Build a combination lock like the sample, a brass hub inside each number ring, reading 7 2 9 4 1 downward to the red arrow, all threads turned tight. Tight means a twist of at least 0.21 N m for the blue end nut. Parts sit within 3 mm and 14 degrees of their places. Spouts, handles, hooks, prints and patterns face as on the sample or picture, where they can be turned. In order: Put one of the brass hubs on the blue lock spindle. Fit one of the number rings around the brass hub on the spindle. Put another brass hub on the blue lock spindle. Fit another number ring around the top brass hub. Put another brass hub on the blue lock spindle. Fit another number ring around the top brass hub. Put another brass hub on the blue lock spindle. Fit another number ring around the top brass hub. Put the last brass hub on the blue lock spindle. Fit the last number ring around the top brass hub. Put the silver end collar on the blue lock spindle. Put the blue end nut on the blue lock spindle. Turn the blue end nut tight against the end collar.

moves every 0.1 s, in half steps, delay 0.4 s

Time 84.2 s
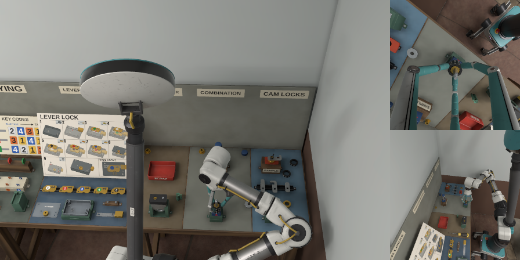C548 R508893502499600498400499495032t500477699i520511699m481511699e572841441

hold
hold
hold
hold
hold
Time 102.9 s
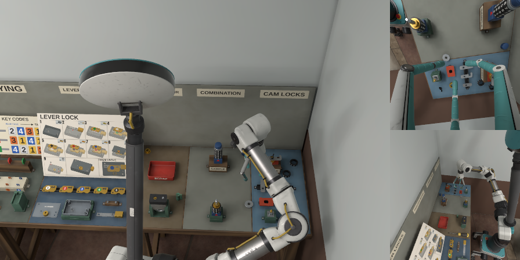C548 R552871530499600502570499571059t500464699i531518699m469518699e568834444

R615526577501526497500
R612536575501526497500
R601558566501526497500
R584578555501526497500
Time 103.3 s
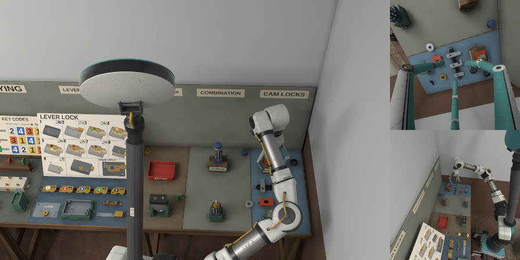C548 R569873541499600501579500561059t500464699i531518699m469518699e564833454

R555602536501524497500
R529618519499522498500e511556517
R510620506499520498500e527554491
R500610500500516500500e528546489
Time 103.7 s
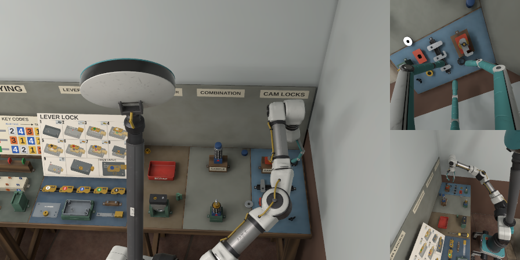C548 R586881553499600501587500550059t500464699i531518699m469518699e556837468

R496586497502512499500
R496558497
R496532497
R496514497500502500500
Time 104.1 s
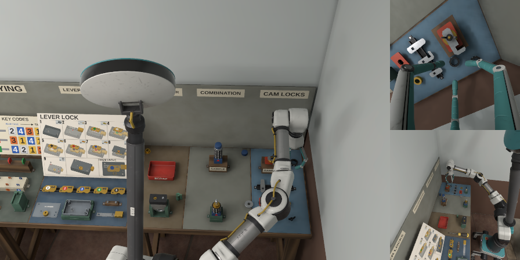C548 R590902555500600500592500539059t500464699i531518699m469518699e560844468

hold
hold
hold
hold
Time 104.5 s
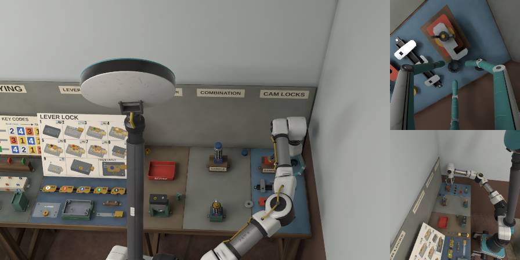C548 R590908555500600500593500537059t500464699i531518699m469518699e562847466

R496504497t500504500i496498500m504498500
R494510496
R494516496t500504500m503498500
R494518496t500504499i495497499m505497499
R494514496t500501500i499499500m501499500
Rt500503500i496498500m504498500
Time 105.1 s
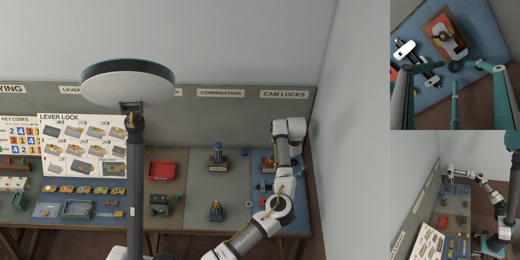C548 R590909555500600500593500537055t500466699i529517699m471517699e563848466

Rt500499501i502501501m498501501
R496498497
Ri502501500
hold
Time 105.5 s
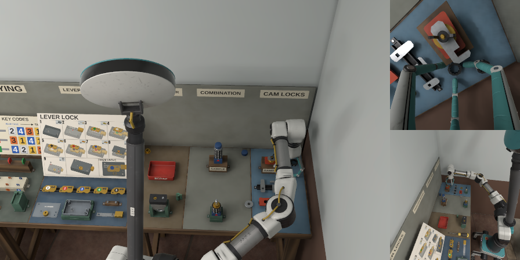C548 R590912555500600500593500536047t500470699i525515699m475515699e563849466

hold
R496498497t500503500i498499500m502498500
Rt500505500i496498500m504497500
R496500497t500505500i496498500m504497500
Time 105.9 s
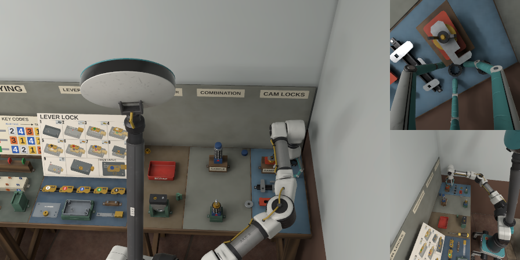C548 R590912555500600500593500537048t500470700i526515699m474515700e564849466

Rt500505500i496498500m504498500
Rt500505500i496498500m504498500
Rt500505500i496498500m504498500
Rt500501500i500499500m505498500
R497494499t500503499i497497499m504498499
R497482499t500507498i491494497m509495497
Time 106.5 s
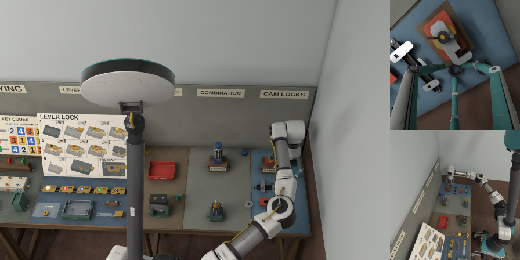C548 R590912555500600500593500536037t500476700i521513699m478512700e564849465

R497464499i490494497
R496426497500498500500t500505498i493496498m505497498
R496396495500496500500
R494378496500490500500
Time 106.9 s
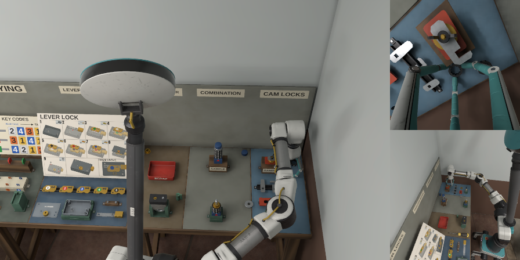C548 R590912555500600500593500536034t500478700i521512700m480512700e563849466

R489378492500486500500t500504499e453452532
R467394478499480498500
R441414460499476498500
R412434438499470498500
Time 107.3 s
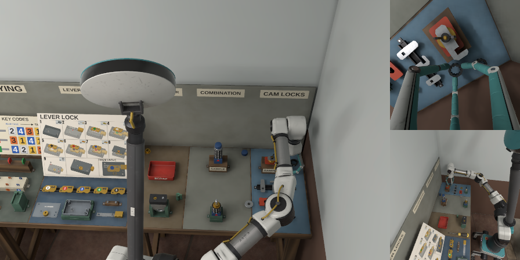C548 R590899555500600500592500538033t500478699i520512699m480512699e560845468

R393448425500466500500
R379458416500464500500
R374464414498464501500t500505499i492495498m507496498e537496424
R370470412498464501500t500506499m508495498e529494432
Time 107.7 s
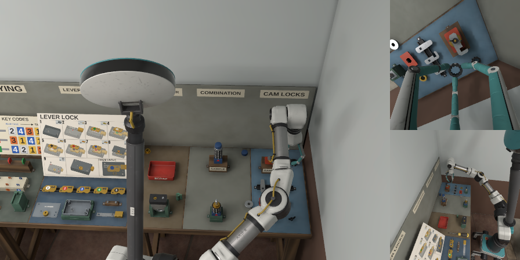C548 R585886552500600500588500547033t500478699i520512699m480512699e560837464

R369474413499464503500i491494497e523492442
R369478413499464503500
R369478413499464503500t500507498
R370482412498464501500
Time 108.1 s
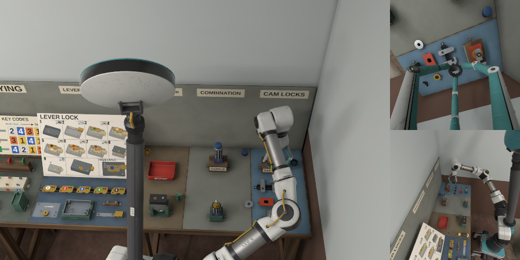C548 R564879538501600500576499565033t500478699i520512699m480511699e567836450

R371484414498464501500
R370486412498464501500e504492476
R370486412499464503500e499486480
R371490414499466503500e495480485
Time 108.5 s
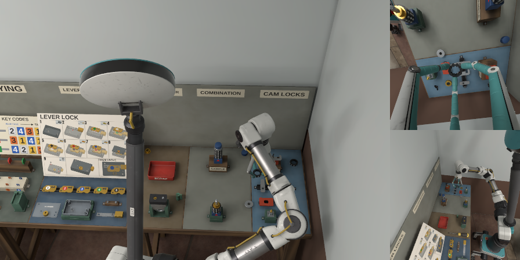C548 R544876525501600501562499579033t500478699i520512699m480511699e570835442

R378494417496468502500e493480490
R395502431498472501500
R418510446498476501500
R448520465499484503500
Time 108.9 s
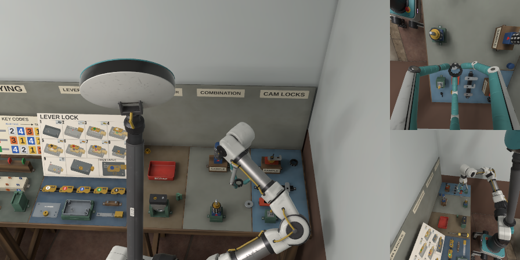C548 R524874512501600501545499589033t500478699i520512699m480511699e569832439

R473524480499488503500
R488520490
hold
hold
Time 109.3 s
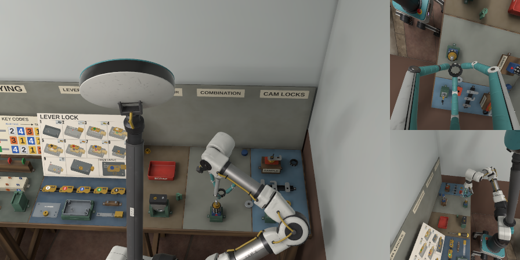C548 R510875503501600501532499595033t500478699i520512699m480511699e568830438

hold
R497498499
hold
hold
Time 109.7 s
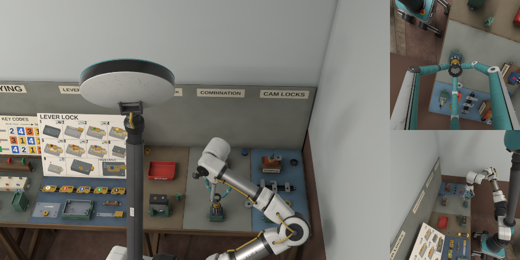C548 R509878502500600500530500595033t500478699i520512699m480511699e569831438

hold
R496504497
R496512497502500499500
R498522496
R499530498
R497534499
R497534499
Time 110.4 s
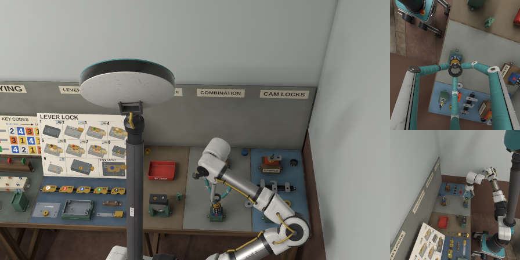C548 R508879501500600500530500596033t500478699i520512699m480511699e569831438

R496526500493498499500
R495516504488498497500
R495508507479500494500e483488537
R495504509479500493500e477482540
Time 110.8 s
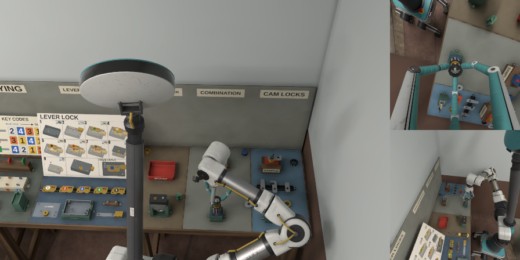C548 R508885501500600501530500596033t500478699i520512699m480511699e570834438

R495500504482500495500
hold
hold
hold
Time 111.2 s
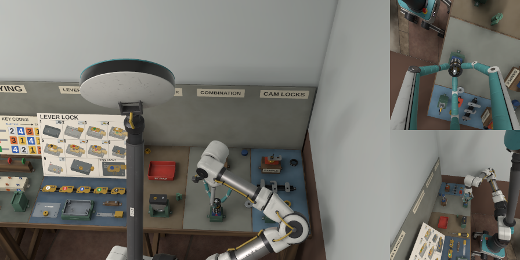C548 R508886502502600492529507595033t500478699i520512699m480511699e568832443

hold
hold
R496498500
R496500502502500499500
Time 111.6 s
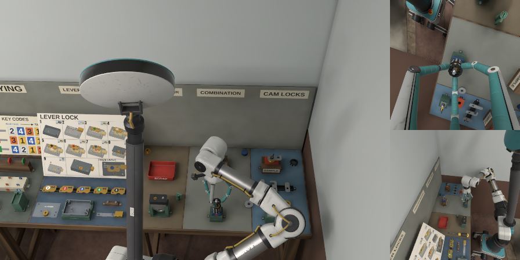C548 R508887502503599487529511595033t500478699i520512699m480511699e567831445

hold
R496502502t500506499i492493497m509496497
R498504501
R497504499
R498504496
Ri491495497m507496498
R499500494
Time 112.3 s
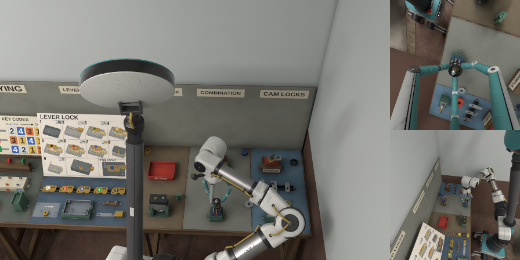C548 R508887503503599488529511595033t500478699i520512699m480511699e567831445

R501498493
R500498491
R500500491503500501500
R498502492510500502500
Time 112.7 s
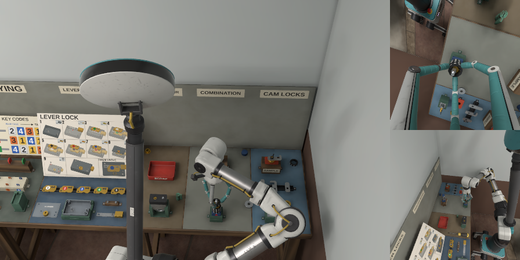C548 R508888502503599488529510595033t500478699i521511699m481511699e567832445

R498502492515500504500
R498504492520500504500
R497506495518500505500
R498508496515500504500m506495498
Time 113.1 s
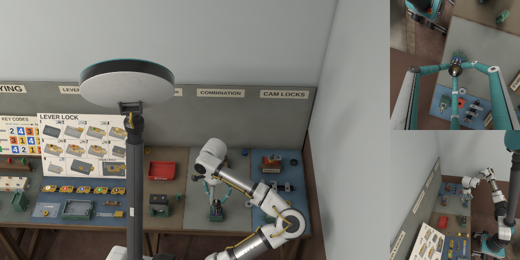C548 R509888501503599490529509595033t500478699i521512699m481511699e568832443

R497508499
hold
R497502499
hold
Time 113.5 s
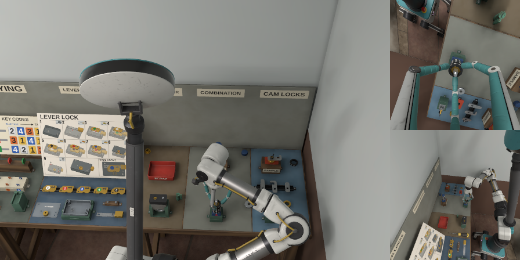C548 R508889501501600499529501596033t500478699i520512699m480511699e571835438

hold
hold
hold
hold
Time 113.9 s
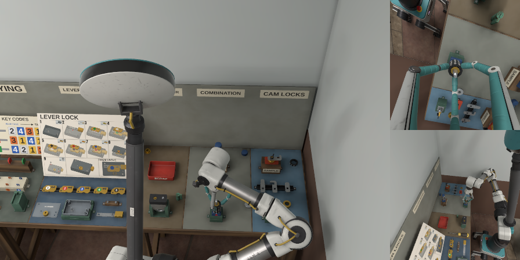C548 R508890501500600501529499596033t500478699i520512699m480511699e572836437

R497498499500502500500t500503499i495497499m503498499
R497498499500504500500t500499500i500500501m500500501
R497496499i501500500m499500500
R497492499t500499500i501501500m499501500
R497482499t500498500i502501499m498501499
R497466499t500497500i502501500m498501500
R497440499t500493500i505502500m496503500
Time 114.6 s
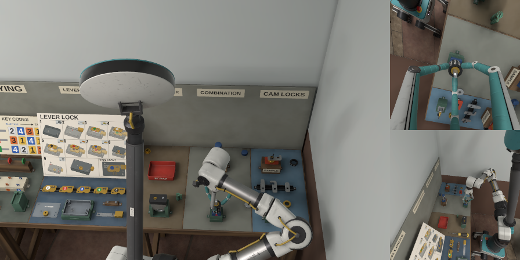C548 R508890502500600501530499595035t500477699i521513700m479512700e572836437

R497420499i504502500e488470497
R497416499500498500500m497502500
R497428499499498498500
R497458499
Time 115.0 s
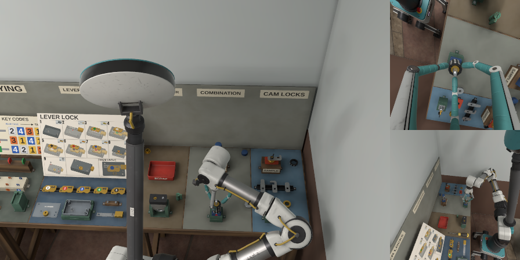C548 R509885502500600501531499595045t500471700i525514699m475514699e571835438

R498484501497498499500
R497498499
hold
hold
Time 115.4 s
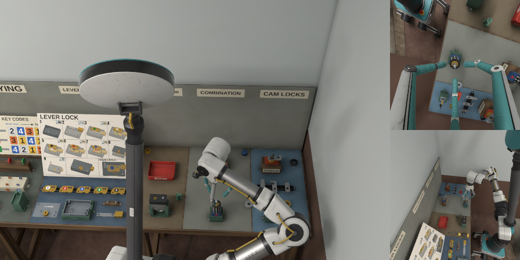C548 R509875502500600501530499595049t500469700i527515699m473515699e568830438

hold
R497498499 B501500500
B509501500
B522503500
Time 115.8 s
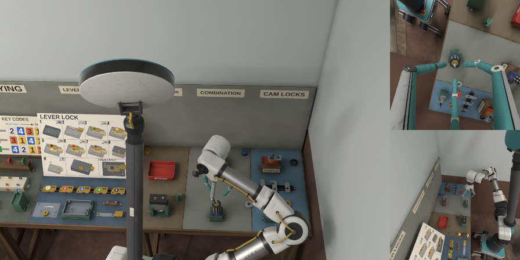C548 R509875502500600500529500596049t500469700i527515699m473515699e568830438

B531504500
B529503500
B516502500
hold
hold
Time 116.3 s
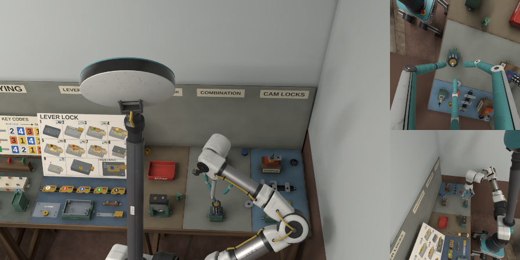C548 R510875510500600500529500596049t500469700i527515699m473515699e569830446

hold
hold
hold
hold
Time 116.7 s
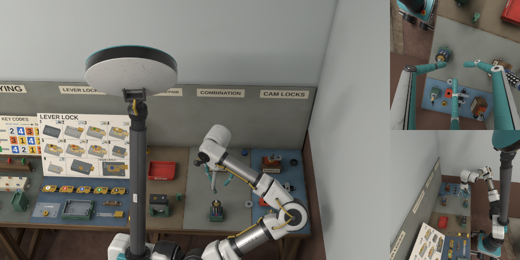C548 R510875513500600500529500596049t500469700i527515699m473515699e569829450

R488498508t500505500i497498500m504498500
R477498520i492495500m508496500
R451502541500496500500t500505500i497498500m504498500
R430508563501490502500t500505500i497498500m504498500
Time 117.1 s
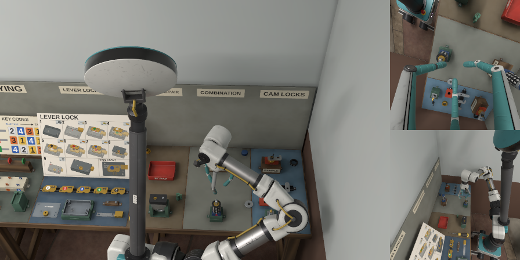C548 R510875513500600500529500596049t500469700i527515699m473515699e570830450

R411516579502476504500t500503500i498499500
R403522589504462505500t500506498i491495498m508495498e448492594
R399526594508444507500t500501500i498499500m501499500e448502594
R397528594509430509500t500504499i498499499m503498499e448512594
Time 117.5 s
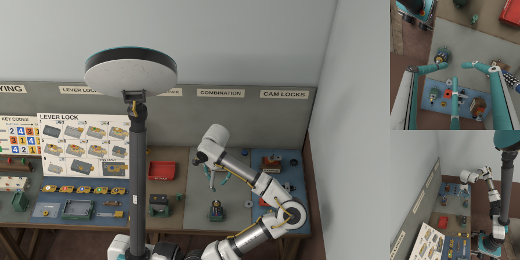C548 R506875517500600500529500596037t500475700i522512699m479512699e566827456

R397530594512418510500t500499501i503502501m497502501
R397532594514410511500i502501501
R397532594516406510500t500498501
R399532594518404509500e447546588
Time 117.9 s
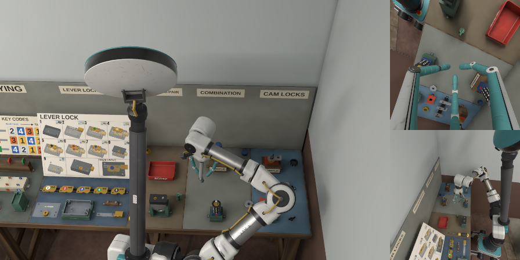C548 R489880533496600502503498600026t500480699i517510698m484509698e557826471

R399532594521404507500e443546583
R399534594523404507500e440546578
R399534594525404506500
R399536594525406506500
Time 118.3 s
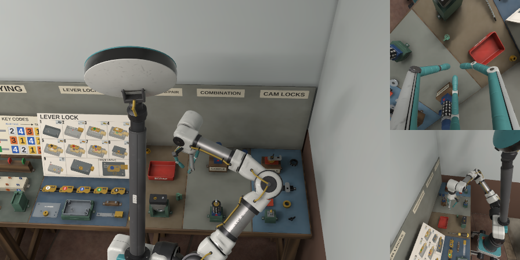C548 R473885549489599505455491589030t500479700i519511699m482511699e549832487

R399536594527406505500
R399538594529406504500e427554564
R399538594530408503500
R401538590532414502500
